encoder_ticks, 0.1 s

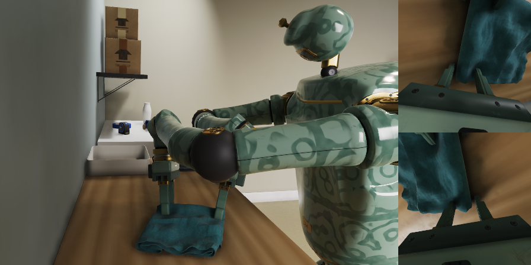R joints 95 16 -90 125 -149 105 85, 400 20 20, 18 19 -97, -15 -96 -22, 46. L joints 96 2 -84 76 128 -135 -66, 531 1 20, -8 23 -97, 16 96 21, 46. Torso joints 161. Base. Camera 489 721 337, -4 -99 -16, -100 3 5
3124,2233,1022,3476,353,3244,3017,46,3144,2067,1088,2909,3506,517,1302,46,161,0,0,2048

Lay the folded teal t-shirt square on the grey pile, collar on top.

3122,2233,1021,3474,351,3241,3017,46,3143,2069,1087,2911,3506,517,1301,46,160,0,0,2048
